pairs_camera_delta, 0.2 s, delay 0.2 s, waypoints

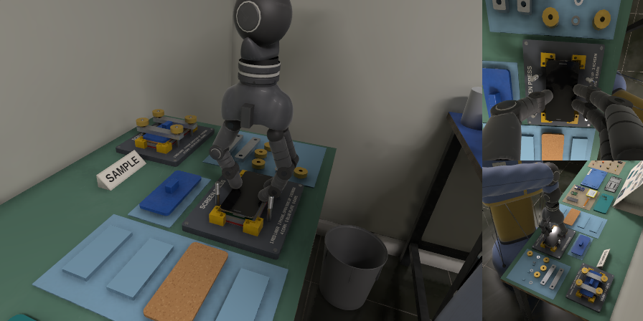R 18 38 539, -4 87 49, 93 21 -29, 36, tips 0 -30 177, 15 29 178, -15 29 178. Camera 1157, 4 -87 -50

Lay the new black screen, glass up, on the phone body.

position x=+0 y=+6 z=+4 rotation rx=+0.1 ry=+0.4 rz=+0.0 grip=-15 thumb thumb_x=+0 thumb_y=+10 thumb_z=-3 index index_x=+0 index_y=-6 index_z=-2 middle middle_x=+0 middle_y=-7 middle_z=-2
